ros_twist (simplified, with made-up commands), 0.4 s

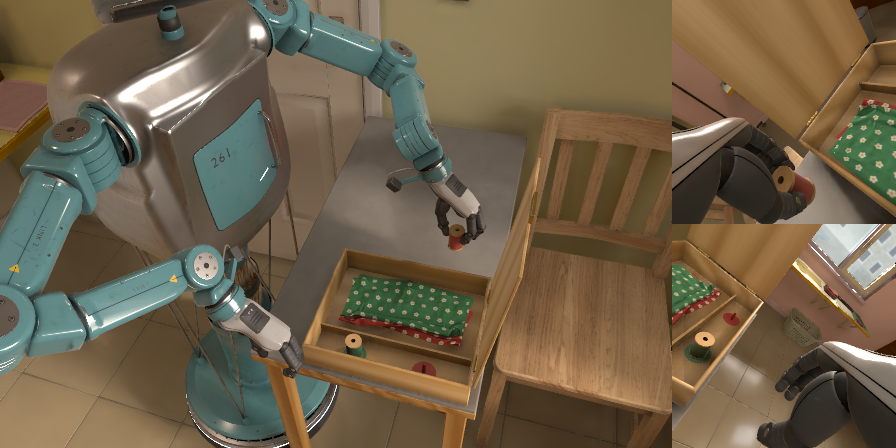R 361 -251 143, 0 0 -100, 100 0 0, 40, tips 15 19 125, 21 74 125, 4 75 126. L 511 170 121, 0 0 -100, -100 4 0, 24, tips 15 -27 124, 21 -66 125, 4 -67 125. Base. Camera 773 -624 993, -40 58 -71, 86 51 -7

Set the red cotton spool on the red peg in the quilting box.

right_twist: {linear: {x: 0.000, y: 0.000, z: 0.000}, angular: {x: 0.00, y: 0.00, z: 0.00}}
right_gripper: {position: 0.040}
right_thumb: {thumb_x: 0.000, thumb_y: 0.000, thumb_z: 0.000}
right_index: {index_x: 0.000, index_y: 0.000, index_z: 0.000}
right_middle: {middle_x: 0.000, middle_y: 0.000, middle_z: 0.000}
left_twist: {linear: {x: 0.041, y: -0.224, z: 0.000}, angular: {x: 0.00, y: 0.00, z: -0.03}}
left_gripper: {position: 0.009}
left_thumb: {thumb_x: 0.000, thumb_y: 0.000, thumb_z: 0.000}
left_index: {index_x: 0.000, index_y: 0.000, index_z: 0.000}
left_middle: {middle_x: 0.000, middle_y: 0.000, middle_z: 0.000}
cmd_vel: {linear: {x: 0.000, y: 0.000}, angular: {z: 0.000}}
